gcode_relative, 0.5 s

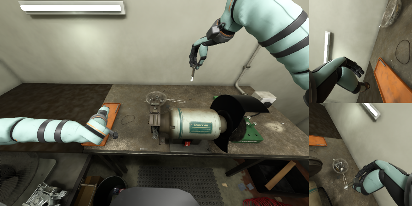R 502 -143 383, 0 0 -100, 93 37 0, 8, tips 13 27 104, 19 51 105, 3 45 105. L 444 281 135, 39 49 -78, -91 7 -41, 25, tips 13 -21 105, 17 -58 105, 4 -58 105. Base. Head 2 40. Camera 103 4 550, 73 2 -68, 3 -100 0

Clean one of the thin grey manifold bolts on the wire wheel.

T1 G91 G1 X6.6 Y-40.8 Z0.2 A-0.1 B-0.1 C-0.8 S0.0
T1 M100 (thumb) 1.0 -2.8 1.3
T1 M100 (index) -0.6 1.3 0.5
T1 M100 (middle) -0.1 0.7 1.1
T2 G91 G1 X-6.7 Y11.6 Z-7.6 A-6.0 B4.5 C0.5 S24.6
